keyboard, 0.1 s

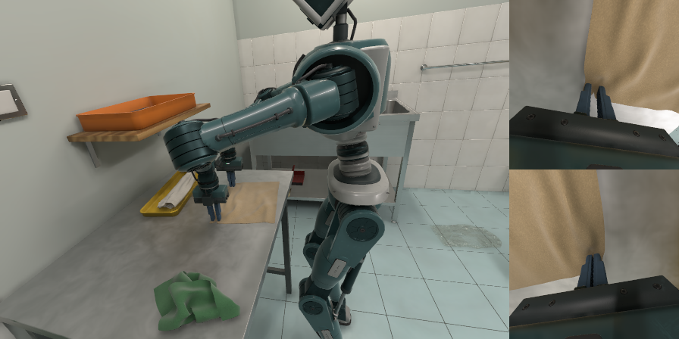R -152 496 935, -2 100 -1, -99 -2 15, 2. L -190 496 693, 0 100 0, 99 0 -15, 12. Base. Camera 1330, -4 42 91, 99 10 0

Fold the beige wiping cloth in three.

R> x1 L> d1 x3
